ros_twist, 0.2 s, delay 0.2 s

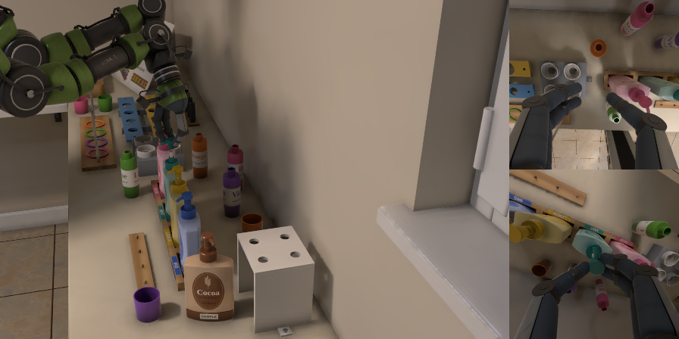R 596 52 220, -3 7 -100, -45 89 8, 13, tips 0 -14 145, 12 17 146, -12 16 146. L 620 278 241, 10 0 -100, -6 -100 -1, 35, tips 0 27 145, 12 -26 146, -12 -26 147. Base. Camera 431 -1274 812, 24 86 -45, 96 -27 0

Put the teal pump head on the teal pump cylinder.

right_twist: {linear: {x: 0.000, y: -0.001, z: -0.035}, angular: {x: 0.00, y: 0.00, z: 0.00}}
right_gripper: {position: 0.000}
right_thumb: {thumb_x: 0.000, thumb_y: 0.000, thumb_z: 0.000}
right_index: {index_x: 0.000, index_y: 0.000, index_z: 0.000}
right_middle: {middle_x: 0.000, middle_y: 0.000, middle_z: 0.000}
left_twist: {linear: {x: 0.000, y: 0.000, z: 0.000}, angular: {x: 0.00, y: 0.00, z: 0.00}}
left_gripper: {position: 0.035}
left_thumb: {thumb_x: 0.000, thumb_y: 0.000, thumb_z: 0.000}
left_index: {index_x: 0.000, index_y: 0.000, index_z: 0.000}
left_middle: {middle_x: 0.000, middle_y: 0.000, middle_z: 0.000}
cmd_vel: {linear: {x: 0.000, y: 0.000}, angular: {z: 0.00}}
